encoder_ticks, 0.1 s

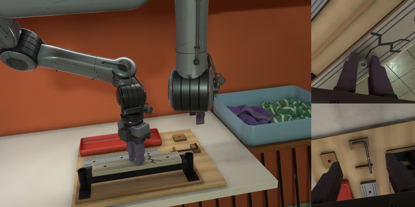R joints -15 -6 20 108 -7 -92 -104, 325 -341 163, 0 0 -100, -100 0 0, 72. L joints 41 -6 -103 76 -68 -45 -64, 196 -102 107, 0 -1 -100, -79 -61 1, 22. Torso joints 759. Base. Camera -605 -45 590, 92 -15 -36, -18 -98 -6
1880,1979,2277,3280,1967,998,868,72,2511,1978,871,2912,1273,1531,1323,22,759,0,0,2048

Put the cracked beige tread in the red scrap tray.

1880,1979,2277,3280,1967,998,868,72,2511,1978,872,2912,1273,1531,1324,0,759,0,0,2048
